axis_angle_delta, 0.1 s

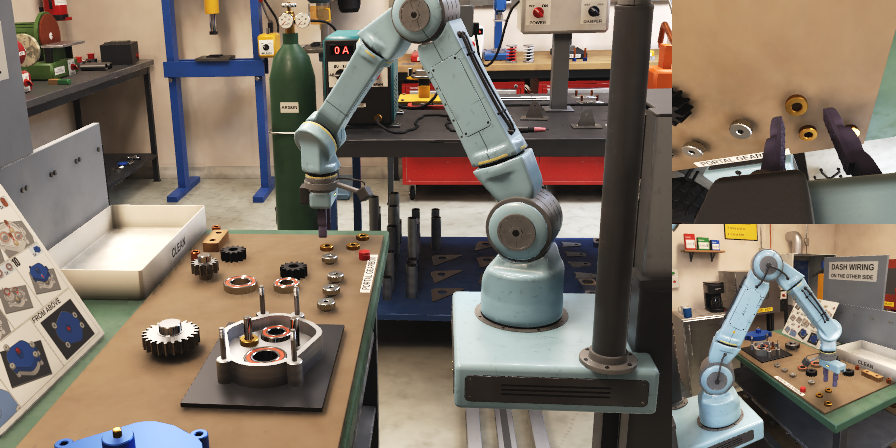R 443 -151 55, 1 0 -100, -2 -100 0, 40. Base. Camera 208 1418 563, 13 -95 -30, -99 -12 -3

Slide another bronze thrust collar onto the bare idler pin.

position: -0.1 0.1 -0.4; rotation: -0.53 -0.47 -0.70 0.1
base: 0.0 0.0 0.0
